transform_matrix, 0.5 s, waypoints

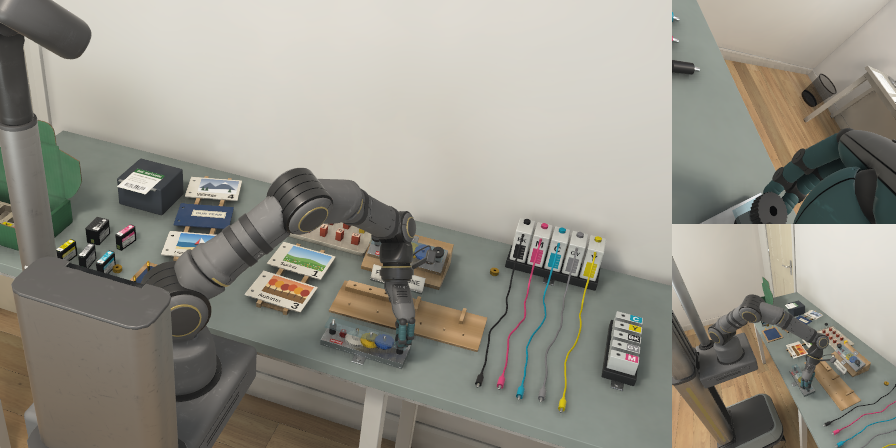R 351 -328 54, 1 0 -100, -90 -44 -1, 16, tips 12 24 104, 20 53 106, 5 52 105. Base. Camera -894 -551 1166, 79 24 -56, 33 -94 7
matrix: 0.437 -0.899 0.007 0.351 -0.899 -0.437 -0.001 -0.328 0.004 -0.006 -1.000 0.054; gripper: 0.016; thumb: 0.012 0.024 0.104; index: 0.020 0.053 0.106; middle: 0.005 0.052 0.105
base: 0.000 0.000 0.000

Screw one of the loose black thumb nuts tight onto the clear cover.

matrix: -0.316 -0.949 0.003 0.353 -0.949 0.316 -0.003 -0.330 0.002 -0.004 -1.000 0.053; gripper: 0.001; thumb: 0.018 0.043 0.097; index: 0.018 0.044 0.103; middle: 0.004 0.045 0.102
